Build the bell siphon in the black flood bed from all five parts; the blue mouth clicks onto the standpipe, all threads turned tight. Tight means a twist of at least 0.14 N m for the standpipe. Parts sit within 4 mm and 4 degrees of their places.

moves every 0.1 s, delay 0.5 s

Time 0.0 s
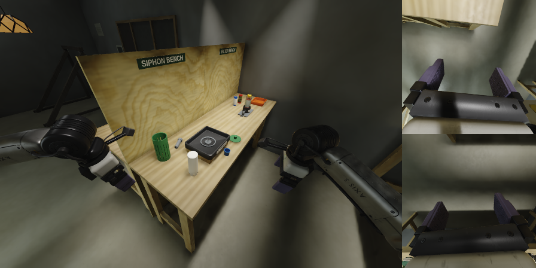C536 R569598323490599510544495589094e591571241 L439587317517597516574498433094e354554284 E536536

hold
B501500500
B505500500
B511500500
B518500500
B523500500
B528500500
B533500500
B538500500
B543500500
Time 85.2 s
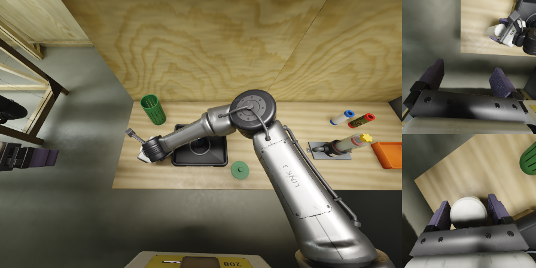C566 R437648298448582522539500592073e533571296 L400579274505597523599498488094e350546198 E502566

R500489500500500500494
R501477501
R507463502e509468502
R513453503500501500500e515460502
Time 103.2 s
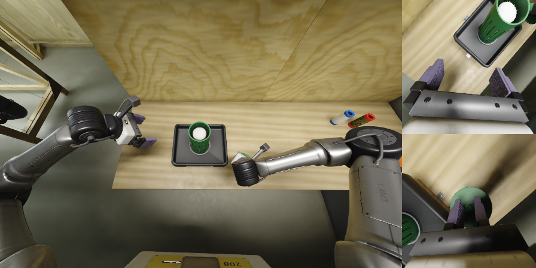C566 R550649289530586541580500441022e613586279 L451613306549582530553499415094e362598250 E502566

R482458528501489500500
R475464529501488500500
R469470530500488500500e480478512
R461481528500489500500e472484517
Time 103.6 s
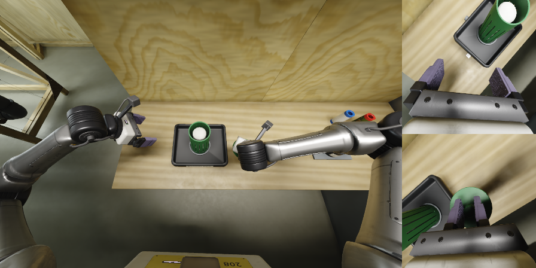C566 R546628299523586546590500456022e615569280 L451612306549582530553499415094e362598250 E502566

R455492523501489500500e465493520
R450499514501488500500
R447500504500488500500
R449501491500488500500
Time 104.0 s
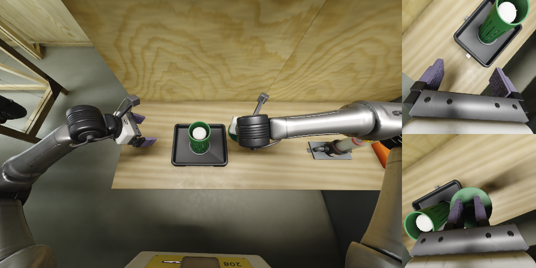C566 R537611311515586549596500472022e612558282 L451612306549582530553499415094e362598250 E502566

R453502481500488501500e463499512
R465507481500488501500e474502508
R479510488500489500500
R491507495
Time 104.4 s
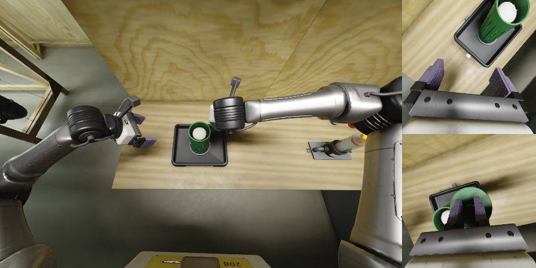C566 R518608320506586551599499489022e597554290 L451613306549582530553500415094e362598250 E502566

R498503498500498500500
hold
hold
R500507501500500501500
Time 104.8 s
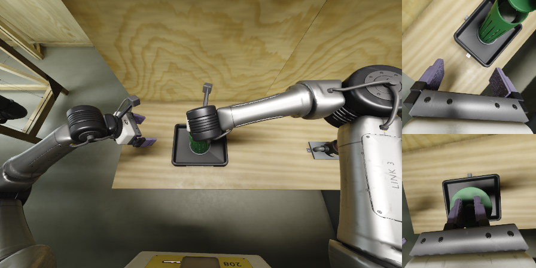C566 R500610314497586551600500507022e582555295 L451613306549582530553499415094e363598250 E502566

R500513501
R501514500
R500510500
R500506500
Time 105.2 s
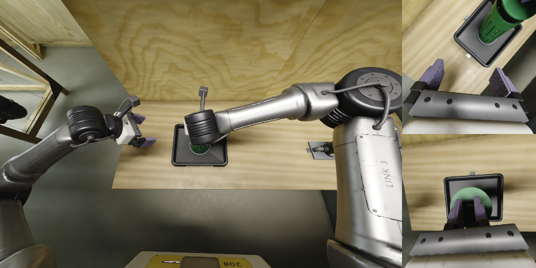C566 R499611313495586551599499510022e581556296 L451613306549582530553499415094e362598250 E502566

hold
hold
R500501500500500500517
hold
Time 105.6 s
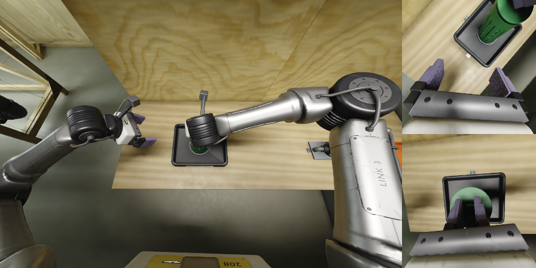C566 R499616313494586551599500510022e581559296 L451613306549582530553499415094e362598250 E502566

hold
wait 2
R500500500
hold
hold
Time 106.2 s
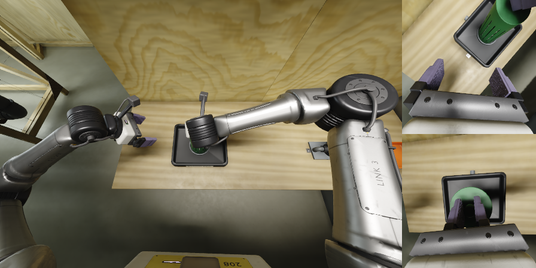C566 R499617313495586551599500510022e581560296 L451613306549582530553499415094e362598250 E502566

R501495498500500500504
R501488493
R501479488500500500509
R502471482e501478497
R503466479500500500509
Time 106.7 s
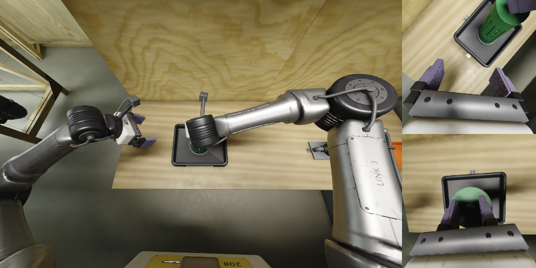C566 R499617313495586551599500510039e581561296 L451613306549582530553499415094e362598250 E502566

R502464478 L500500500
R502468481499500500505
R501475485
R501485491
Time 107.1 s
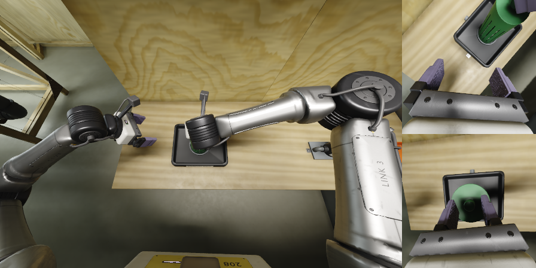C566 R499612310494586551599500510052e581558296 L451613306549582530553499415094e362598250 E502566

R500494496
hold
hold
hold
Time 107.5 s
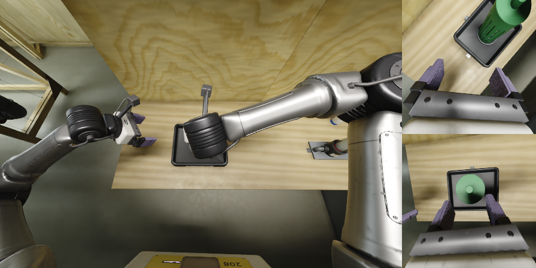C566 R500597301494586551599501510066e582547294 L451612306549582530553499415094e362598250 E502566

hold
hold
hold
hold
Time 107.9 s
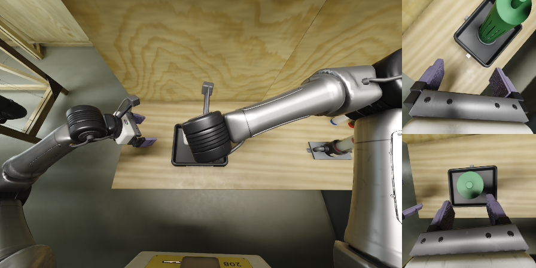C566 R500593299494586551599501510066e582545293 L451612306549582530553499415094e362598250 E502566

hold
hold
hold
hold
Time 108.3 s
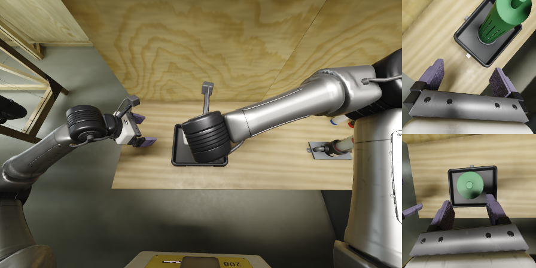C566 R500593299494586551599501510066e582545293 L451612306549582530553499415094e362598250 E502566

hold
hold
hold
hold
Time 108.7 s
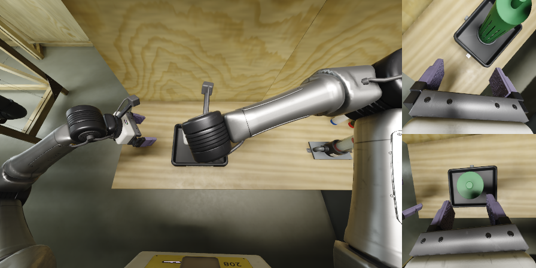C566 R500593299494586551599501510066e582545293 L451612306549582530553499415094e362598250 E502566

done
